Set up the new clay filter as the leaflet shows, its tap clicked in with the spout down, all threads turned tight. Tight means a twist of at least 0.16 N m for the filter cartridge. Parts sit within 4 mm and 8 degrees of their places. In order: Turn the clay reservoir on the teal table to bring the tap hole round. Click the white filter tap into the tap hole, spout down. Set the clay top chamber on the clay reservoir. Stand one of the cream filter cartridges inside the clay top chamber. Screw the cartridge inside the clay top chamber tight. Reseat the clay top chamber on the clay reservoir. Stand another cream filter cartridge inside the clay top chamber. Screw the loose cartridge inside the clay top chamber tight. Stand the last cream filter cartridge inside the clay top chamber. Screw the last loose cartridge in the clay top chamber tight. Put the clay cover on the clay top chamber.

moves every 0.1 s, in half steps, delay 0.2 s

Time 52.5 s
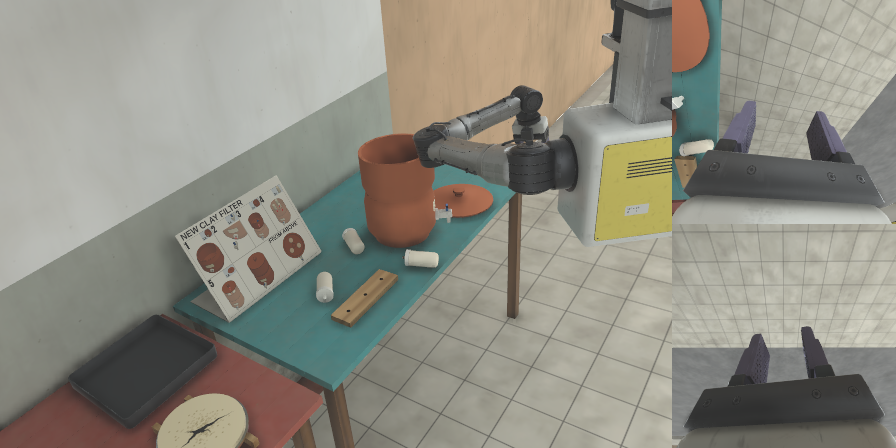C530 R753672665499600500546500589042e794633595 L631702668517599502585486449064e549670635

L483494498
L464484494
L430470490
L403460486
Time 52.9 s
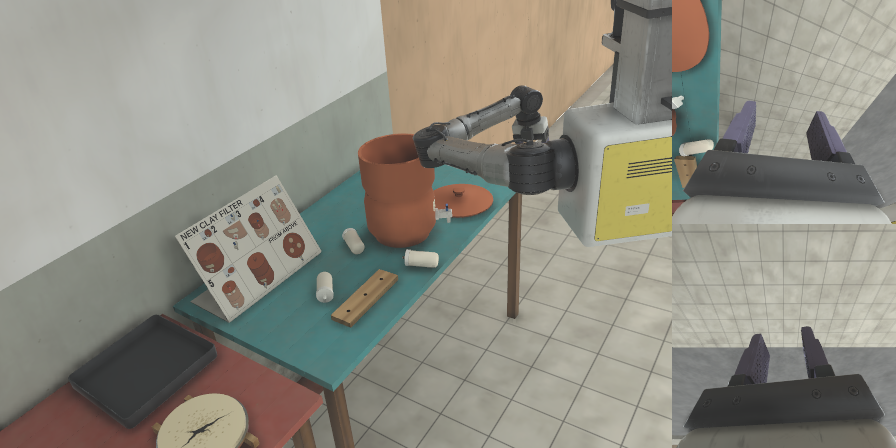C530 R753672665499600500546500589042e794633595 L629701668517599502585486449064e546669634

L384452484
L378452484
L376452485
L376454485
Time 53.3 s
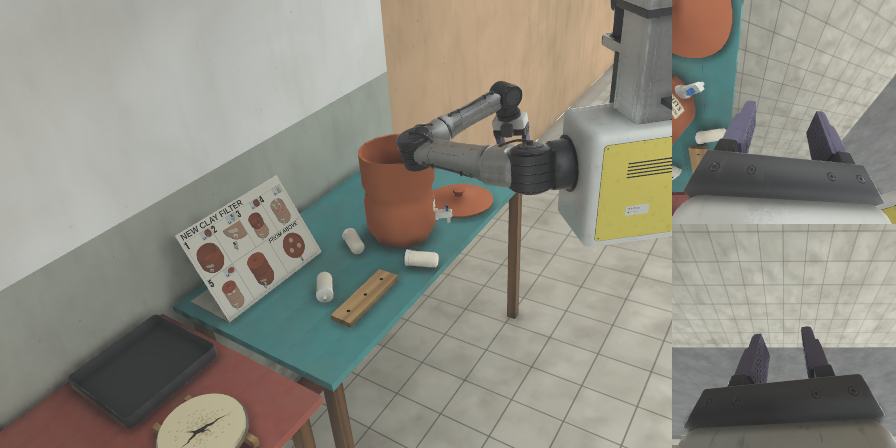C530 R753672665499600500546500589042e794633595 L608693665517599502585486449064e530664622

L376454485e435470424
L375456486e441470422
L375458489
L373460490
